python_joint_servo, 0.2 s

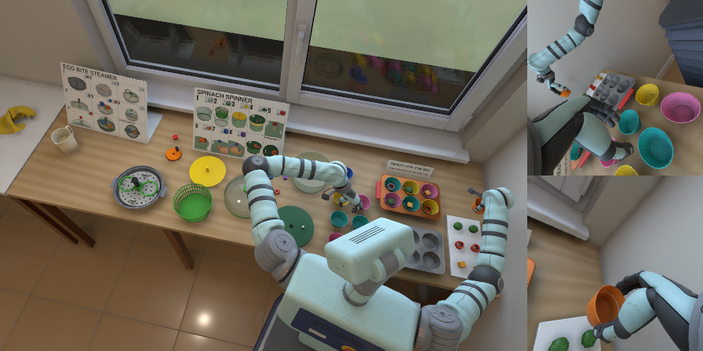R joints 61 43 -20 58 54 -89 65, 689 -402 157, 0 0 -100, 87 -49 0, 58, tips 13 5 104, 18 76 105, 3 75 105. L joints 77 59 -74 109 115 -56 -14, 445 76 143, 0 1 -100, -4 100 1, 38, tips 13 -14 104, 17 -65 105, 3 -64 105. Torso joints 227. Base. Camera -237 154 1354, 47 20 -86, 44 -90 3
right.servo_j([1.068, 0.753, -0.357, 1.018, 0.937, -1.558, 1.140])
right.gripper.move(0.058)
right.move_thumb(0.013, 0.005, 0.104)
right.move_index(0.018, 0.076, 0.105)
right.move_middle(0.003, 0.075, 0.105)
left.servo_j([1.352, 1.029, -1.287, 1.905, 2.002, -0.973, -0.245])
left.gripper.move(0.038)
left.move_thumb(0.013, -0.014, 0.104)
left.move_index(0.017, -0.065, 0.105)
left.move_middle(0.003, -0.064, 0.105)
torso.move(0.227)
base.move(0.000, 0.000, 0.000)

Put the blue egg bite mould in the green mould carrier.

right.servo_j([1.069, 0.752, -0.357, 1.016, 0.937, -1.556, 1.138])
right.gripper.move(0.043)
right.move_thumb(0.014, 0.013, 0.104)
right.move_index(0.017, 0.072, 0.105)
right.move_middle(0.003, 0.070, 0.105)
left.servo_j([1.355, 1.004, -1.290, 1.844, 1.990, -0.965, -0.228])
left.gripper.move(0.043)
left.move_thumb(0.013, -0.010, 0.104)
left.move_index(0.017, -0.068, 0.105)
left.move_middle(0.003, -0.069, 0.105)
